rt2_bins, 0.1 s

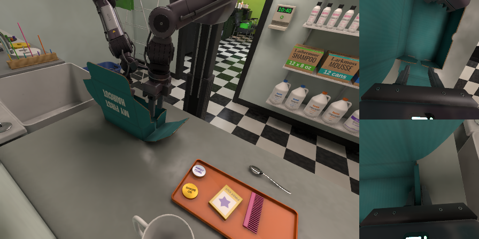R 535 -110 21, 54 -2 -84, 1 -100 3, 13. L 512 104 113, 3 -6 -100, -99 -15 -2, 48. Base. Camera 914 423 475, -69 -37 -62, -53 84 9

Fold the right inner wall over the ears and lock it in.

0 128 128 128 128 128 128 226 128 138 135 118 125 149 115 128 128 128
